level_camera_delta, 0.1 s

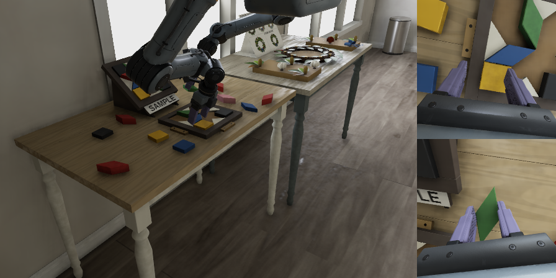R -103 536 1534, -44 89 14, 30 0 96, 39. L -54 538 1168, -30 93 22, 59 0 80, 67. Base. Camera 603, -1 48 88, 100 2 0

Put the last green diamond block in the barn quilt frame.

R523484457500493500490 L463499465501497501493 B500500500
